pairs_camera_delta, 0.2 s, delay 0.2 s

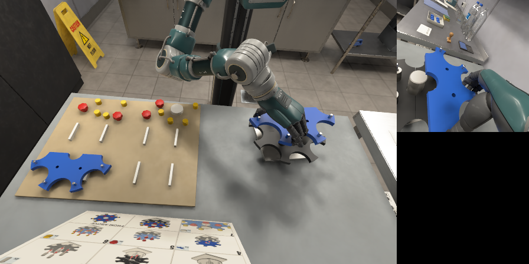R 225 -11 538, 14 57 81, 85 36 -40, 96, tips 26 -25 116, 21 91 126, 2 85 126, -15 90 124, -29 107 100. Base. Camera 611, 4 -59 -81

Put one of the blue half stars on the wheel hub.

position x=+46 y=+8 z=+25 rotation rx=-0.2 ry=-0.1 rz=-1.2 grip=-12 thumb thumb_x=-11 thumb_y=+15 thumb_z=+5 index index_x=+6 index_y=-24 index_z=-1 middle middle_x=+1 middle_y=-20 middle_z=-5 ring ring_x=-2 ring_y=-23 ring_z=-2 little little_x=+0 little_y=+0 little_z=+0
